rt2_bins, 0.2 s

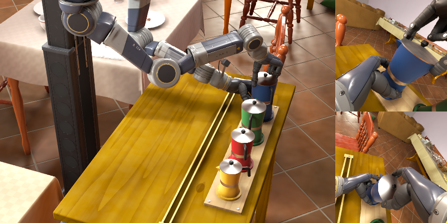R 587 137 164, -1 0 -100, 54 84 -1, 81, tips 15 2 124, 24 98 125, 6 98 125, -10 43 56, -22 41 51. L 582 148 51, 75 -46 -48, -53 -85 0, 74, tips 15 1 125, 23 -87 125, 6 -87 125, -10 -40 65, -21 -39 58. Base. Camera 827 -1453 1159, -29 76 -59, 93 36 0

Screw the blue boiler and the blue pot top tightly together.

0 127 128 127 127 128 57 79 128 128 128 128 128 128 128 128 128 128 128 128 128 128 128 128 128 128 128 128 128 102 129 121 127 128 132 128 128 131 127 128 128 127 128 128 128 128 128 128
